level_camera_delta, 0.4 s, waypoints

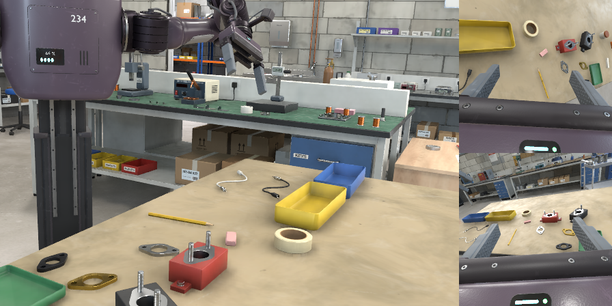R -474 109 818, 99 7 -15, -16 14 -98, 110. L 44 63 1083, 17 73 -66, -65 -41 -63, 106. Camera 362, 1 22 98, 100 -5 0

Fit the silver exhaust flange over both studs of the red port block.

R500501499 L460555413504528487479
